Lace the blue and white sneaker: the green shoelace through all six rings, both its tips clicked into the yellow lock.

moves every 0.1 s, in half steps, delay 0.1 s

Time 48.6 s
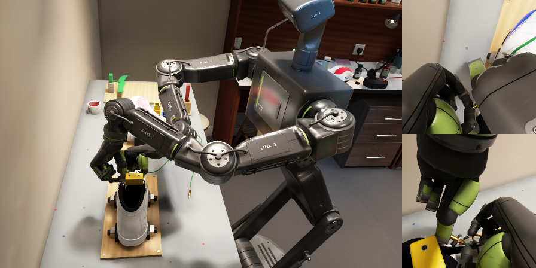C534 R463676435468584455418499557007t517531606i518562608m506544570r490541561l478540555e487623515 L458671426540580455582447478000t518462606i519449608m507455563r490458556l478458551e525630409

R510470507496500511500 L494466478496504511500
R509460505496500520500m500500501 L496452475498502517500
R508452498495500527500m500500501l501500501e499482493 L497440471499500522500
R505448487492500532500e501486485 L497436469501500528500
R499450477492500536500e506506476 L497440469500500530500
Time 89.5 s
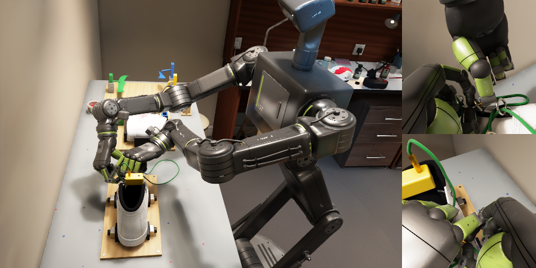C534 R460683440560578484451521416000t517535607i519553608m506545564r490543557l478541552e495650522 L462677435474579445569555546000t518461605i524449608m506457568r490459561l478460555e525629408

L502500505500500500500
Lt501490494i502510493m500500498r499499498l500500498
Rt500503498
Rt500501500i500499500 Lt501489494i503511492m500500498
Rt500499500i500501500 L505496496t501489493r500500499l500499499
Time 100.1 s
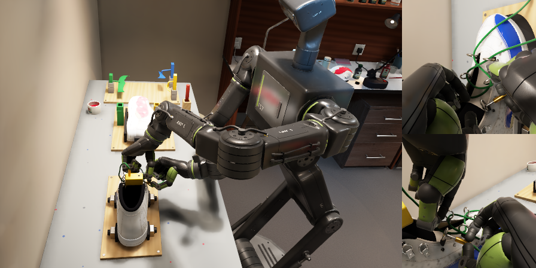C534 R479683438432560457436480574000t517535606i520552608m507544567r490541560l478540555e527679513 L472672431502583445585469458006t517468607i518437608m506457574r490460566l478461559e533606386

R490488490495498502500 L504506497
R490488493496500503500 L503504499
R494490494498500504500 L503504499
hold
hold
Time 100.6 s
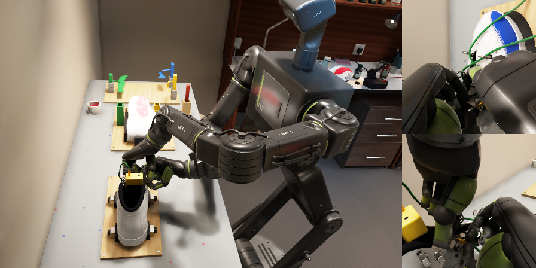C534 R476680435431556454436482574000t517535606i520552608m507544567r490541560l478540555e526678511 L473674430502583445585470458006t517468607i518437608m506457574r490460566l478461559e533607385

R502498501
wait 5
R501496503
hold
hold
hold
L502498501t500495500i500506500
L503500499
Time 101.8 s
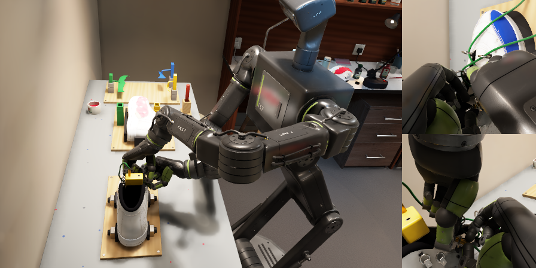C534 R476680435431556454435482574000t517535606i520552608m507544567r490541560l478540555e526678511 L473674430502583445585470458006t517468607i518437608m506457574r490460566l478461559e533607385

Lt501496500i501506500
L503498499i501506500
Li501506499
L502498501t500503499i500501499
Lt500497497i501505496m500500499r500500499l501500499
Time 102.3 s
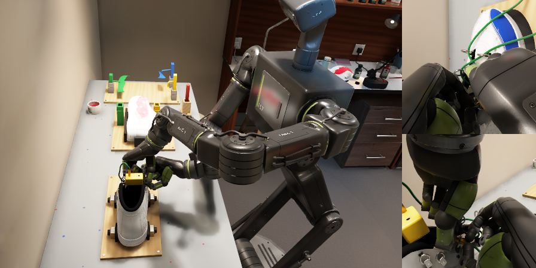C534 R476680435431556454435482574000t517535606i520552608m507544567r490541560l478540555e526678511 L473674430502583445585470458000t518463607i519446609m506457574r490460566l478461559e534607385

Lt501490494i502510493m500500497r500500497l501499498
Lt502484491i503515490l501500497
Lm500500497r500500497
Lt502486492i503514491m500500497r500500497l500500498
Li503514490m500500497r500500497l501500498
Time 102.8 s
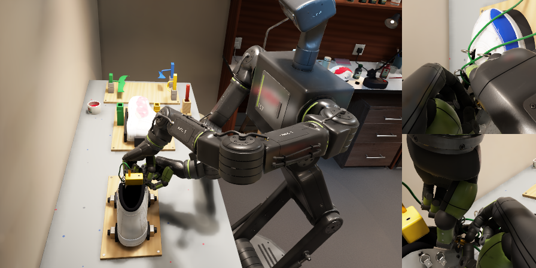C534 R476680435431556454435482574000t517535606i520552608m507544567r490541560l478540555e526678511 L473674430502583445585470458000t518462605i519449607m507457571r490460563l479461557e534607385

Lm500500497r500500497l501499498
Lm500500497r500500497l500499498
hold
Lm500500497r500499497l500500498
Ri500498498 L502498501
Rt500501500i500499500 Lm500499497l500499498
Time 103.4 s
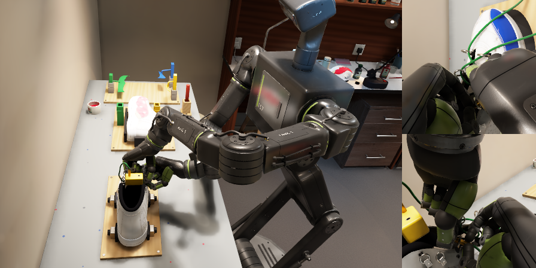C534 R476680435431556454435482574000t517535606i520552608m507544567r490541560l478540555e526678511 L473674430502583445585470458000t518462605i519449607m507456565r490459558l479460553e534607385

Rt500499500i500501500 L500496500
Rt500496500i500503500 Lr499499499
R503498504t500494501i500506500 L500496500497502501500
R508496507t500493500i499509500m500500503r500500502l500500502 L498494499492504502500
R511494508t501499500m500500505r500499503 L496490500486508504500r500498499
R513492509t501502500i499504500m500500505r500498503 L493486501478514506500
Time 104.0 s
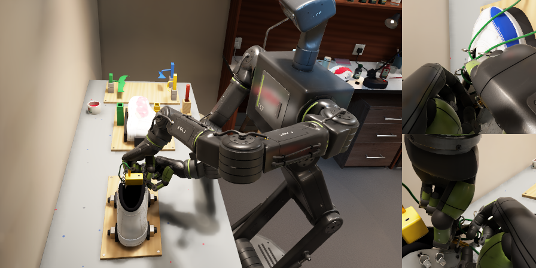C534 R477680435431556454435482574007t517529607i519558608m507544568r490541561l478540555e526678512 L472674429501582443585469457000t518462605i519449607m507455563r490458556l478459551e533607385

R515490510t500504500m499500504r500499503l501500502 L493482501474516506500
R510492507 L493474505476514507500e489472524
R503494506r500500502 L492466511480512507500
R497494505499500502500r500500502l500500501 L494454519487506507500
R495492504497500505500 L498442529494498506500
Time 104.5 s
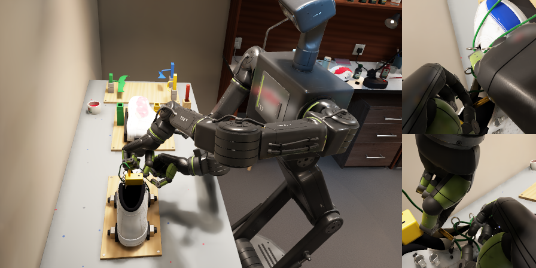C534 R479678437431556454435482574006t517532607i518562608m506544574r490540565l479540558e526679513 L469668429488568428582465454000t518462605i519449607m507455563r490457556l478459551e531601391

R495492504494498511500e491494513 L500432534496492511500
R498492504490498518500l501499501 L500428530496486520500
R502494501487496525500 L500444516496482525500
R507498499484496530500 L501470498495480527500
R510500499483496532500 L506500481494480528500
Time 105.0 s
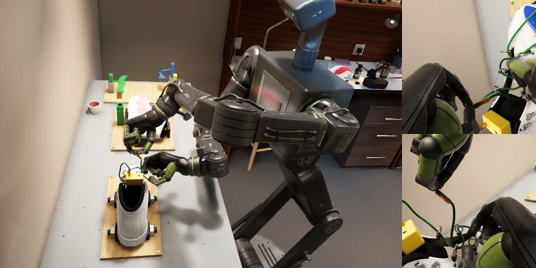C534 R477676438426544449437479575005t517532607i518562608m506544574r490540566l479539559e525679516 L469652436485562423590475463000t518462605i519449607m507455563r490457556l478459551e529593398

R509504500484496530500 L514526471493482526500
R505506503487498525500 L518542471497488519500
R504506505489498519500e495500509 L521546475498492512500e499524493
R504504505494498511500 L519534483
R502500505 L511520492499498502500
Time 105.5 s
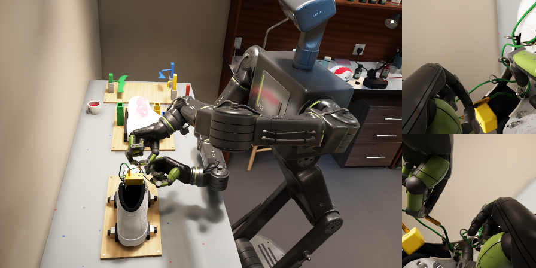C534 R479677438420517443440474576005t517532607i518562608m506544574r490540567l479539559e526680520 L472658429484556419597494477000t518462605i519449607m507455563r490457556l478459551e528598397

R503500504499500502500 L506508497
hold
R502498501
L502498501
hold
hold
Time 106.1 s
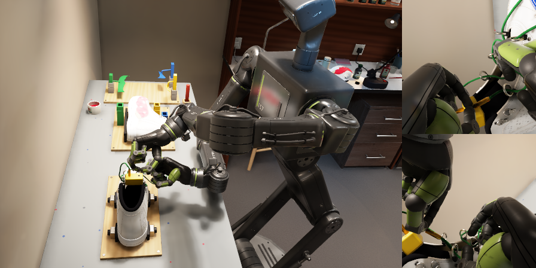C534 R479677438420514442441474576005t517532607i518562608m506544574r490540567l479539559e526680521 L473661427485556418597494478000t518462605i519449607m507455563r490457556l478459551e528599397

R498490495
R495482488497500501500
R492476482496500500500
R489474478496500500500
R486478479
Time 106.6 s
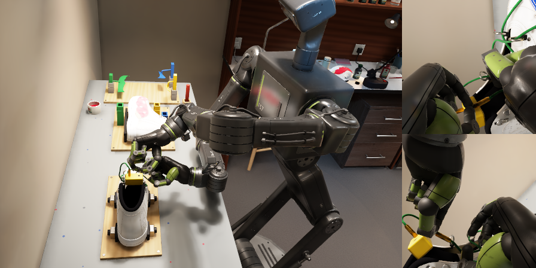C534 R477673435420513442441475577005t517532607i518562608m506544574r490540567l479539559e525679518 L473661428485556418597494478000t518462605i519449607m507455563r490457556l478459551e528599397

R486488483t500505500i500495500
R490492490
R492496493i500495500 Lt501486492i503515489
R496498498i501494500
hold
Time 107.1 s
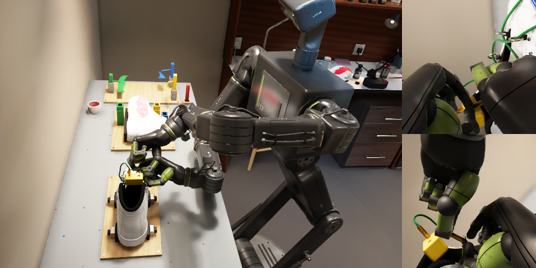C534 R474671431419513442441476577000t517537607i518557608m506544574r490540567l479539559e524677514 L473661427485556418597494478000t518462606i519449607m507455563r490457556l478459551e528599397

Rt501496500i501494499
Ri501494499
Ri500495498
Rt500503498i500497498r500501499
Rt500506498i500497498m500500499r500501498l500500499
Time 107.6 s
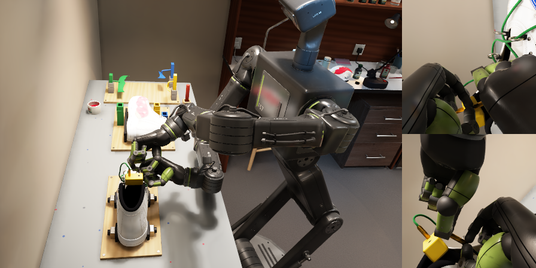C534 R474671431419513442441476577000t518533607i519550608m506544574r490540567l479539559e524677514 L473661427485556418597494478000t518462606i520449608m507455563r490457556l478459551e528599397

Rt500506498i501497498m500500497r500500497l500500498
Rt501506498r500500497l500500497
Rt501506497i501495497m500500497r500500497
Rt501507497i501494496m500500497r500500497l501501498
Ri501493496m500500497r500500497l501501498
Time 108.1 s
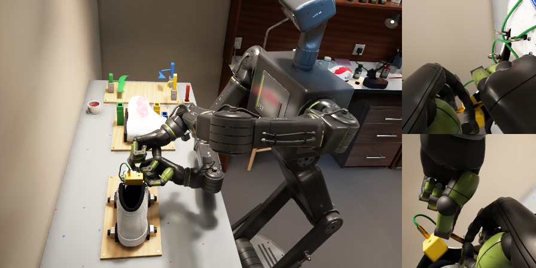C534 R474671431419513442441476577000t518536606i520551608m506544570r490540563l479539557e524677514 L473661427485556418597494478000t518462606i520449608m507455563r490457556l478459551e528599397

Rt500508496i501493495m500500497r500500497l501501498
hold
Rt501509495i500491494m500500497r500501497l500500498 Lt501489493i502511491
R503494499t501509495l500500498 L502498501t500496498i500504497
Rt501510495i499490493m500500497 L502496501t500501500i500499500
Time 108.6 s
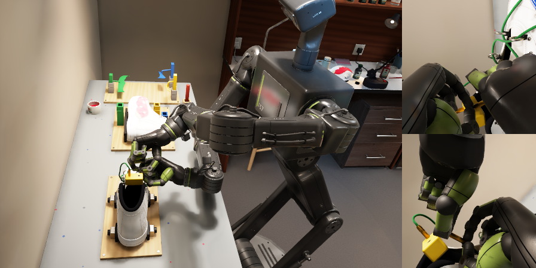C534 R474671431419513442441476577000t517537606i521550608m506544566r490541559l479540553e524677514 L473661427485556419597494478000t518462606i520449608m507455563r490457556l478459551e528599397

R502494501t501507497i500493495m500501498r500501498l500501498 L502494501t500503500i500497500
Rt502508497l500501499 L502492501t500506500i500495500
R501496503t501508496i500492494r500501499 L502484501t500509501i499489500m500501505r500502504l500500503
R502494501t501508496r499502499 L502474501t500508501i499491500m500502507r500501503l500501503
R505482498t500505497i498495496r499501500 L505462498m500501509r500502507l501502506
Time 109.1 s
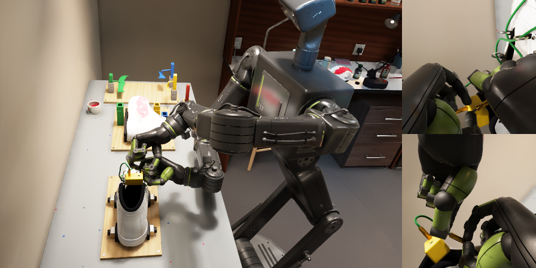C534 R474670431420513442441476577000t517537606i522550608m506545563r490542556l478541551e524677514 L473659427485556418597494478006t517470606i519441608m507456565r490458558l478459553e528598396

R507470495t501504498i499495497m500500502r500500501l500500501e491492491 L507454495t500498500i499499500r500501504
R511454492e487488486 L511444492t500495499m499499504r500500504l500500503
R512444491t501506497i501494496r500500502e490486481 L512440491t500496499r500500502l500500502
R513438489e485482478 L513436489t500498500r500500502l500500502
R513436489t502507496i502493495r499500500e468468476 L513436489m500500501
